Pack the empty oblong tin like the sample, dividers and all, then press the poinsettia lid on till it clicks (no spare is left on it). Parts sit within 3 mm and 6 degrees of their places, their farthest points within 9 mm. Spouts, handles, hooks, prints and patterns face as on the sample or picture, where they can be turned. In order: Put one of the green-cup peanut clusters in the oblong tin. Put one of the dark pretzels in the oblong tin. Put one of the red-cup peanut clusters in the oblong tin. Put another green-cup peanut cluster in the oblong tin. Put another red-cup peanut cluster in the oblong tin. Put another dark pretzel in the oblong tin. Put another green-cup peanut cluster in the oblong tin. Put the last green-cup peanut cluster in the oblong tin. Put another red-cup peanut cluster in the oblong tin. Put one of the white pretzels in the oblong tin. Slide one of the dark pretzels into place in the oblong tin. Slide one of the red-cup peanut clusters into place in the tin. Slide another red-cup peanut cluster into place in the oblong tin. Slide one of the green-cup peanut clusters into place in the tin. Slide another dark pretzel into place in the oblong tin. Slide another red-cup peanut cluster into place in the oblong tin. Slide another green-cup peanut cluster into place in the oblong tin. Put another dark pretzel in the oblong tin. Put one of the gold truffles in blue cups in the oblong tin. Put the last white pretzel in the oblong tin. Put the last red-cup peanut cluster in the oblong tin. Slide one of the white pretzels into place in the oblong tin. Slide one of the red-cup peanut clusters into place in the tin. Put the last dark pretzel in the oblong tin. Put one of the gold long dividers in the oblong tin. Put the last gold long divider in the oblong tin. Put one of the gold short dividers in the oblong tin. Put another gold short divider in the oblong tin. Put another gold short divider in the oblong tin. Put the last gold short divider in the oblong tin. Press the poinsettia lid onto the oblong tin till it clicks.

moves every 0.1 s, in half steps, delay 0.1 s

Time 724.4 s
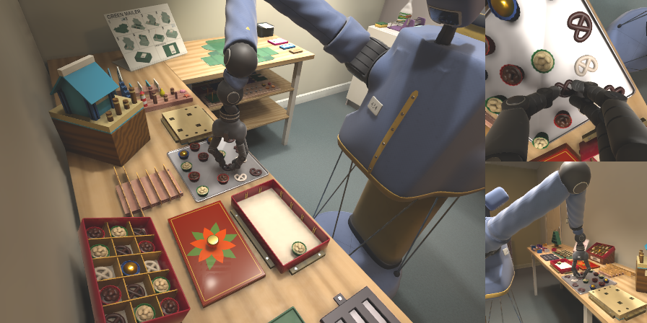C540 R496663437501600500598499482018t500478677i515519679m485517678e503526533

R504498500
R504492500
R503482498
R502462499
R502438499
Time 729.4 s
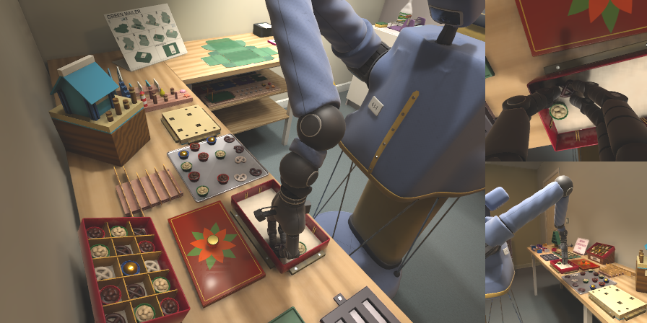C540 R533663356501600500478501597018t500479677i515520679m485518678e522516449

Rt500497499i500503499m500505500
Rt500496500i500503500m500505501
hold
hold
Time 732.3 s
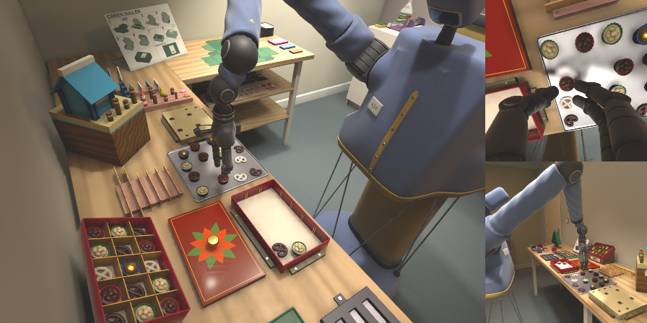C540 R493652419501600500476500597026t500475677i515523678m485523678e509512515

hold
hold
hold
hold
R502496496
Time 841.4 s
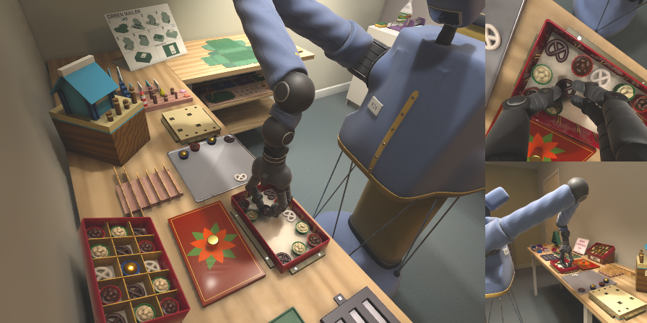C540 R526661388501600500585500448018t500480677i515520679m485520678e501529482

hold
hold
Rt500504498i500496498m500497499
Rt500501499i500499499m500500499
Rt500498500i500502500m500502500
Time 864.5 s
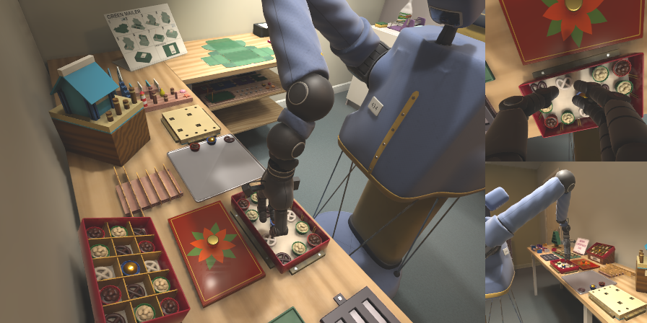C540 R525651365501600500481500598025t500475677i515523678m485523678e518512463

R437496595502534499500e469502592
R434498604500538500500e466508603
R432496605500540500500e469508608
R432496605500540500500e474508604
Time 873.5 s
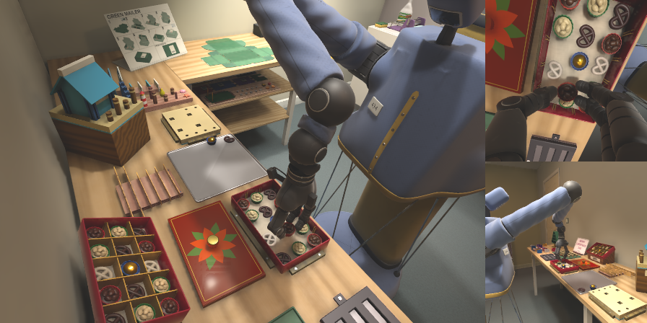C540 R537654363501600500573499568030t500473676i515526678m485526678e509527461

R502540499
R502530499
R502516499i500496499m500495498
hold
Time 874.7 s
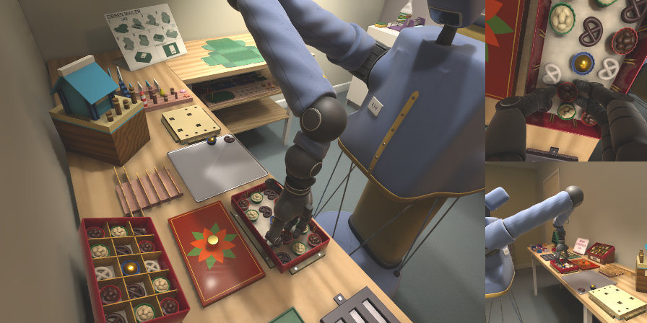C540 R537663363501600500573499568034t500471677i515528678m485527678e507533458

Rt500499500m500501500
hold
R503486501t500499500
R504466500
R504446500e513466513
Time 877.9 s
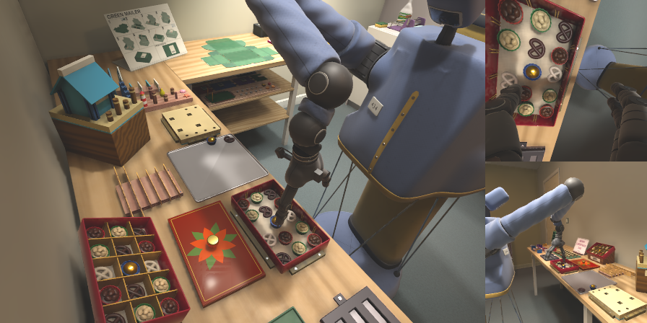C540 R549649384516598514571478567152t500405674i515595675m485595675e506525471

hold
Rt500491492
hold
hold
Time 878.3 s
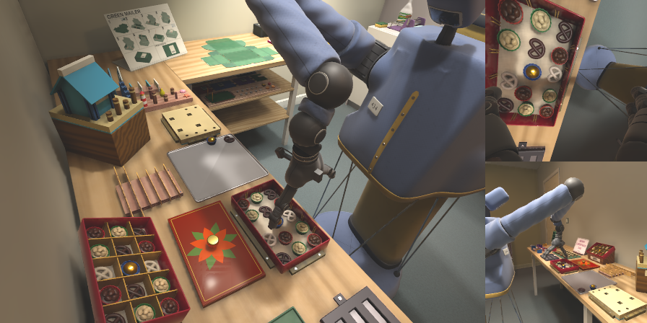C540 R549649384516598514571478567152t500382659i515617661m485617661e506525471

R504508500
R504516500
R503526498
R503530498
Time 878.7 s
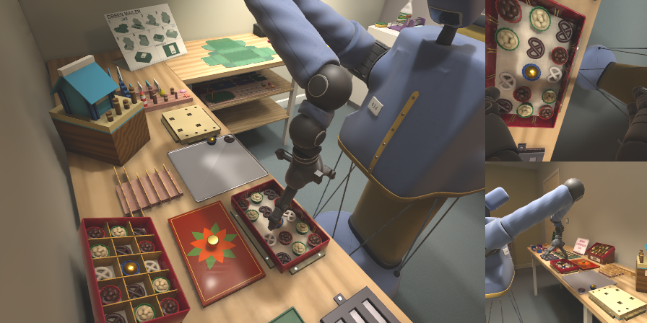C540 R549651384516598514571478567152t500381657i515619660m485619660e506526470

R503532498
R502528499
R502528499
R502528499
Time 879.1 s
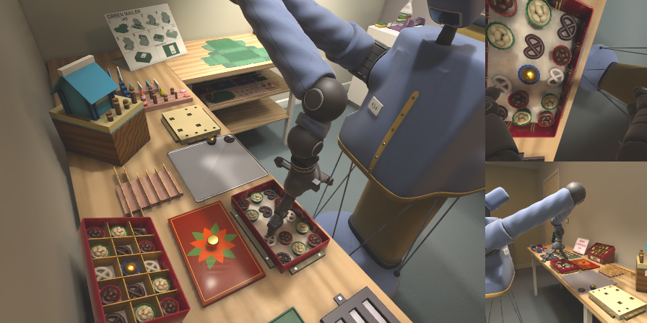C540 R549657384516598514571478566152t500381657i515619660m485619660e504531468

R502522499
R502512499
hold
R503500501
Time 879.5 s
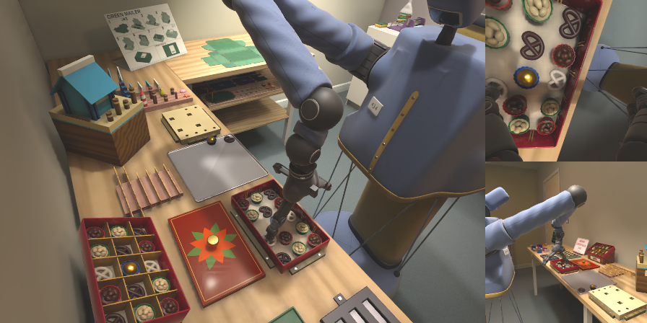C540 R549662384516598514571478567152t500381657i515619660m485619660e503534467

R502500499
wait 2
Rt500501500
hold
R499498503
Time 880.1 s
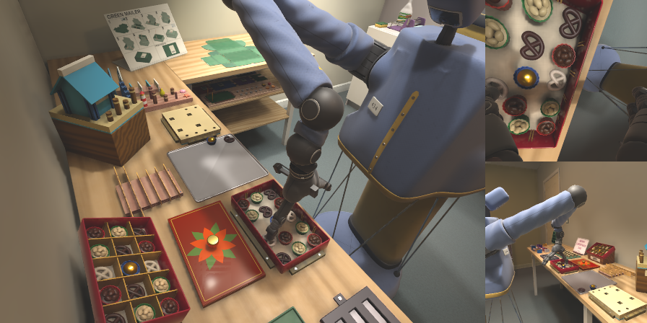C540 R549662384516598514572479567152t500381656i515619660m485619660e503534467

R497498507
R491498515
R485498524
R481498526e492494529
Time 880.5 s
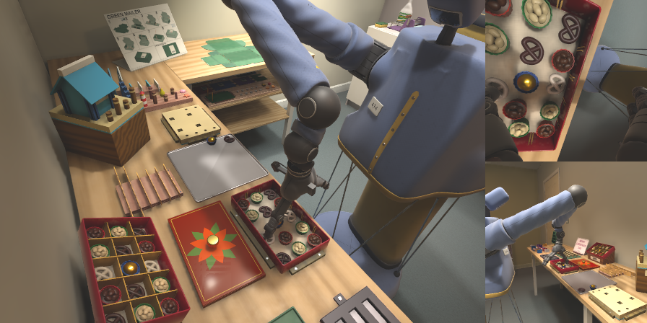C540 R548662385516598514571479567152t500381656i515619660m485619660e502534469

R481498526t500500501
R488500518
R495498510
R499486503
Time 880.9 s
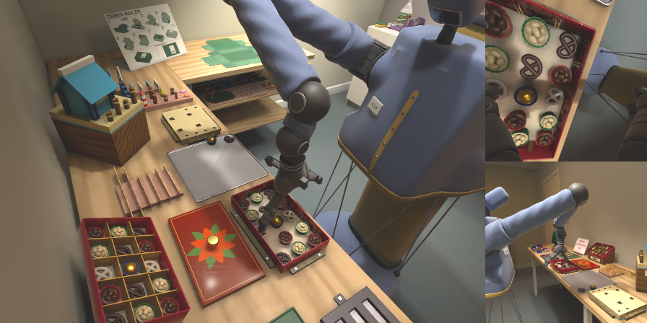C540 R544662391516598514571479567152t500380656i515619660m485619660e501533474

R502472499
R509462496
R519462493
R543476482
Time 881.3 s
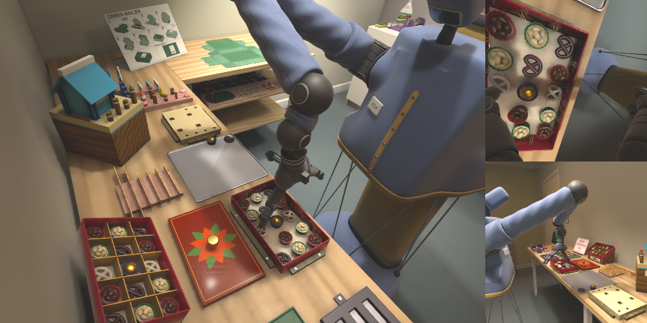C540 R544656391516598514572478566152t500381657i515619660m485619660e502530476

R567492471
R575500468e514504451
R565500472
R541504486
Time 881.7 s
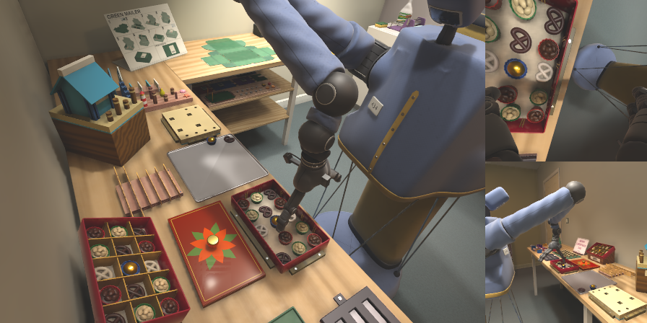C540 R555655386516598514572478566152t500381657i515619660m485619660e505529469

R518510495
R504514500
R502514499
R501508497
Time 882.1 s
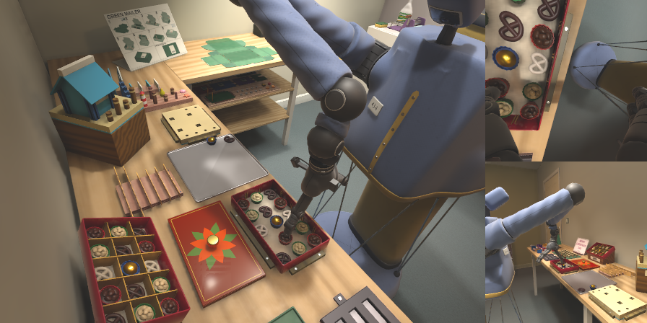C540 R560657384516598514572478566152t500381657i515619660m485619660e505531465

R500502496
R491500494
R482500490
R472500487t500500499
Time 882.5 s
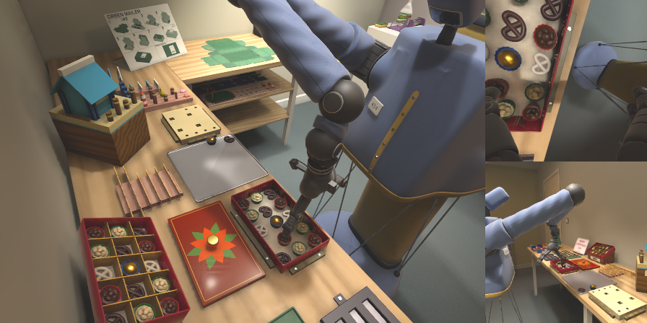C540 R558658383516598514571479567152t500381657i515619660m485619660e505531464

R469500485
R470500486
R476498489
R487496491
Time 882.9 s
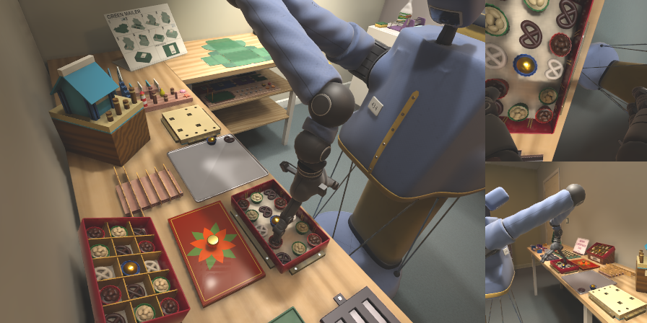C540 R553658381516598514571479567152t500381656i515619660m485619660e505532465

R498492497t500500501
R503472498e509480506
R503452498
R502450499
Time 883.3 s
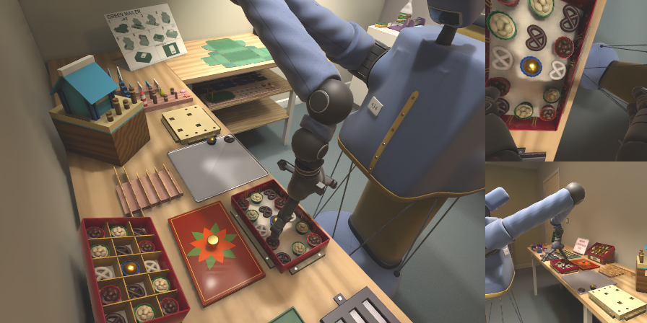C540 R551656380516598514571478567152t500381656i515619660m485619660e505530465

R503464501
R502482499
hold
hold
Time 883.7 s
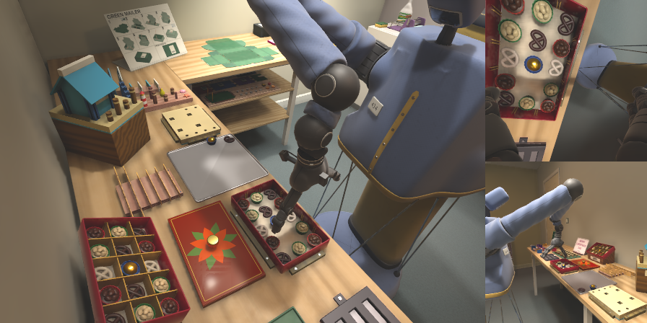C540 R551648380516598514571479567152t500381657i515619660m485619660e507525467

hold
hold
Rt500510509i500494505m500493506
Rt500514512i500486510m500485510
Rt500517513i500484510m500484510
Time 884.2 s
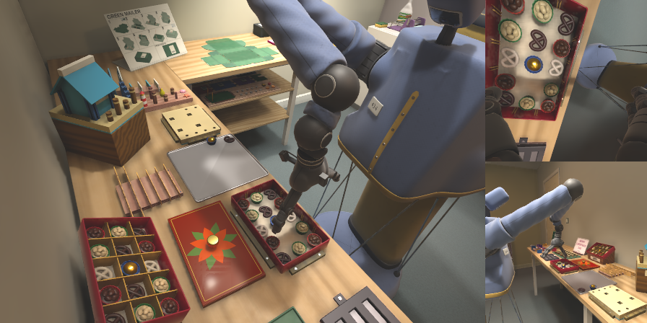C540 R551648380516598514571478567152t500385661i515616662m485616663e507525467

Rt500515510i500484509m500484509
Rt500520511i500484508m500483508
Rt500521510i500483507m500483507
Rt500521509i500483506m500483506
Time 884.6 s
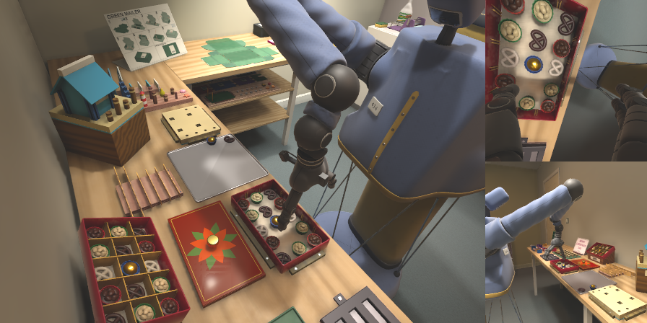C540 R551648380516598514571478567152t500407676i515596674m485594675e507525467

Rt500519507i500483506m500483506
Rt500514505i500483505m500482505
Rt500510503i500482504m500482504
Rt500507501i500482503m500482503
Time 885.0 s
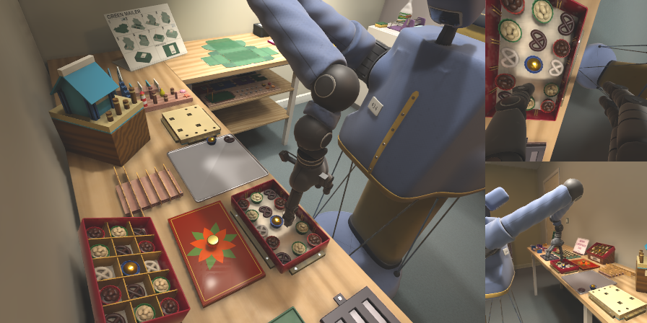C540 R551648380516598514571478567127t500428684i515578681m485576681e507525467

Rt500505501i500482502m500482502
Rt500505500i500482501m500482501
Rt500506500i500482500m500482500
Ri500482499m500483499
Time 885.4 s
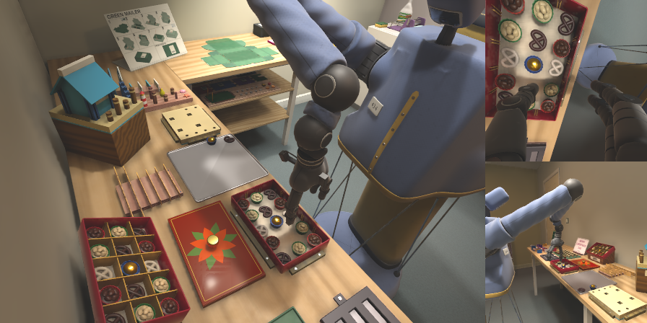C540 R551648380516598514571478567093t500436685i515553684m485551684e507525467

Rt500507500i500484499m500486499
R501498497t500509499i500488498m500490498
Rt500509499i500491498m500493498
Rt500509499i500494498m500495498
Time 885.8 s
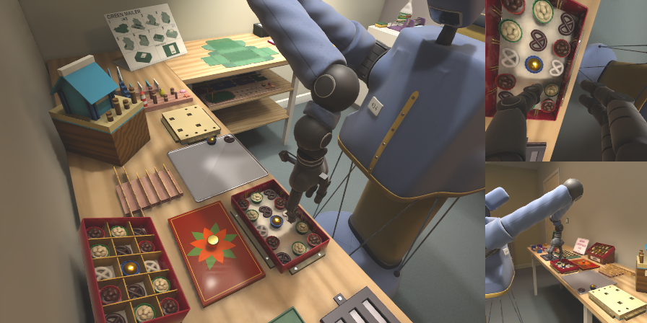C540 R550648380516598514571478567066t500446685i515534682m485535682e507525467

Rt500510498i500495497m500495497
R500498504t500510498i500496497m500495497
R495498515498498501500t500509497i500497498m500495497
R480500539498496501500t500509497
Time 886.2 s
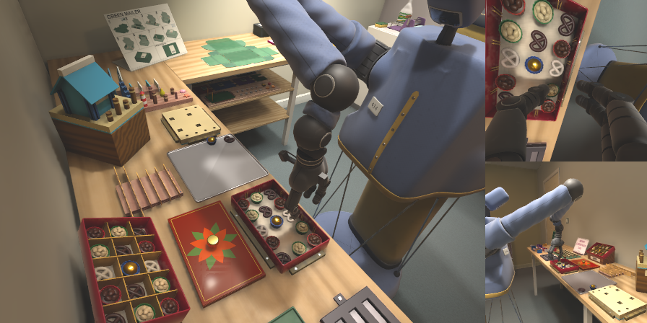C540 R550648381516598514571478567048t500458683i515528679m485528679e507525467

R460500571498494504500t500509497e484490575
R446502597496490505500t500509496e481486603
R440502610494490506500t500507496e481488619
R438502614496490505500e483494625
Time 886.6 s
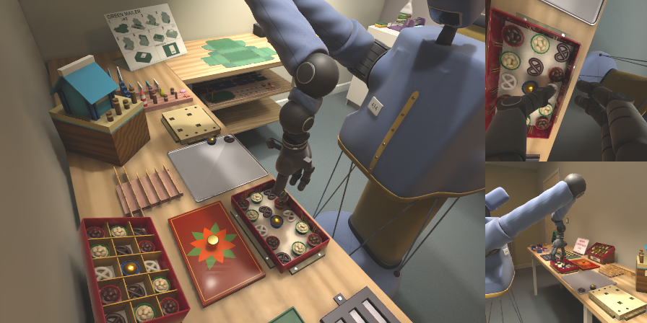C540 R541649396513598512568482571035t500469678i515527678m485526678e504523482

R438502614496490505500e490496628
R439502613496488505500e495500629
R438502614496488505500e501502630
R439502615496490505500e506506632
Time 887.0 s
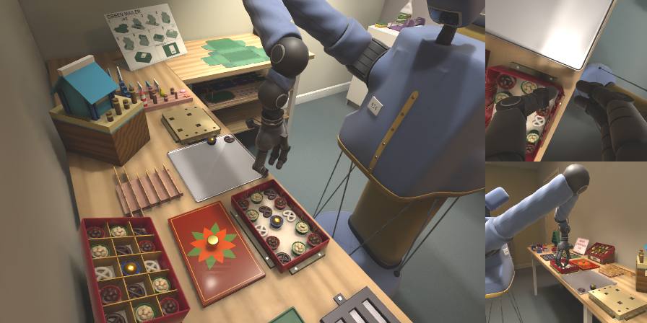C540 R530650417510599509564487576032t500472676i515527678m485526678e502522509

R439502615496490505500e511512636
R438502614496490505500e517516634
R438502614497488507500e523520635
R438500614497490507500e529524634
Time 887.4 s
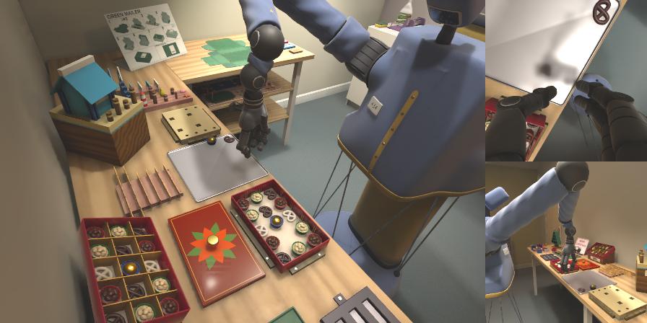C540 R515651445506600505557493582032t500472676i515527678m485526678e505524538

R438502614496490505500e536530634
R438500611496490505500e540532629
R441502607496490505500e542536618
R453500585498492504500
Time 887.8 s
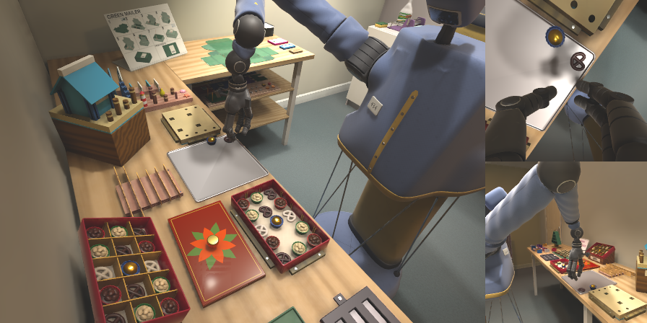C540 R502652468503600500551498586032t500472676i515527678m485526678e512530566

R471500554499494503500
R486496523
R496496505
hold
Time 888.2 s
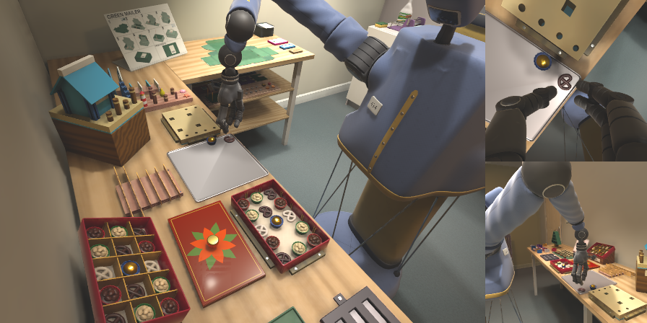C540 R496653479502600499548500588032t500472676i515527678m485526678e518535580

hold
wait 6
R502496499
hold
hold
